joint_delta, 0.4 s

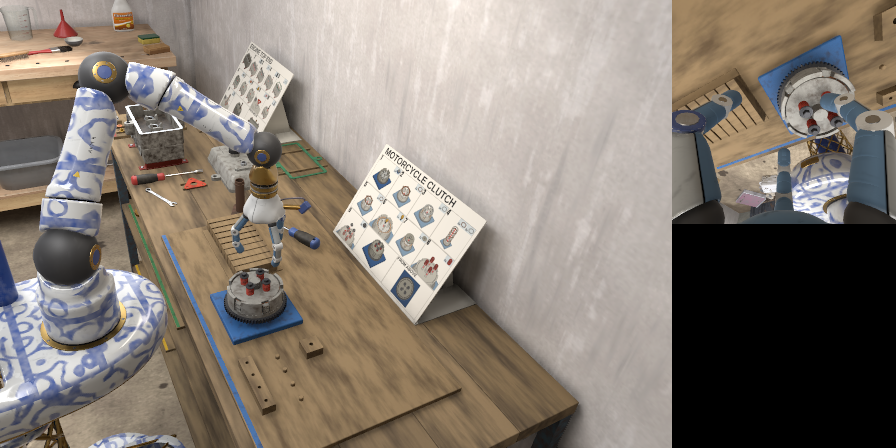R joints -52 35 -71 113 38 60 117, 461 -18 155, 0 -1 -100, -89 -46 1, 96, tips 0 -60 147, 46 27 147, -47 27 147. Torso joints 534. Base. Camera -36 -923 919, 51 66 -56, 82 -57 7

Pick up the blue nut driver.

R561485624426450491171470t500513500i484491500m516490500 B500500500
